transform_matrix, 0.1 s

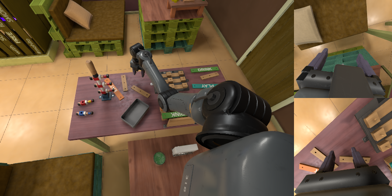R 441 -631 87, 0 -1 -100, -100 2 0, 52. L 609 250 111, 0 0 -100, 0 -100 0, 94. Base. Head -71 60. Camera 182 -62 829, 16 -47 -87, -94 -33 0
right matrix: -0.018 -1.000 -0.005 0.441 -1.000 0.018 -0.008 -0.631 0.008 0.005 -1.000 0.087; gripper: 0.052
left matrix: 1.000 0.000 0.000 0.609 0.000 -1.000 0.001 0.250 0.000 -0.001 -1.000 0.111; gripper: 0.094
base: 0.000 0.000 0.000
head: -1.235 1.054

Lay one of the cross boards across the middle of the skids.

right matrix: 0.266 -0.964 0.001 0.494 -0.964 -0.266 0.003 -0.602 -0.003 -0.002 -1.000 0.087
